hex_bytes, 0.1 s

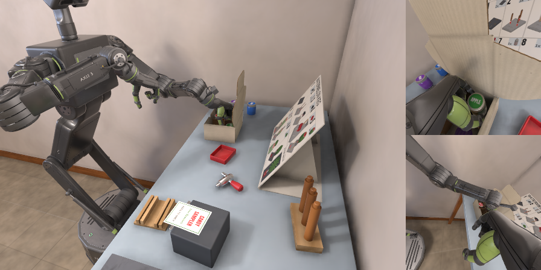R -226 355 857, -9 99 11, 77 0 63, 31, tips 16 15 124, 15 78 125, 7 44 75, -10 40 66, -22 40 59. L 91 516 937, 22 92 -33, -83 0 -56, 33, tips 16 -14 124, 16 -78 125, 6 -45 63, -10 -43 56, -22 -42 51. Base. Camera 571, -3 51 86, 100 5 0

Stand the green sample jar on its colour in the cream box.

800800800800800800ACF80080080080080080080080080080080080080080080082A802768800800800A62800800800800800800800800800800800800800800800800800800
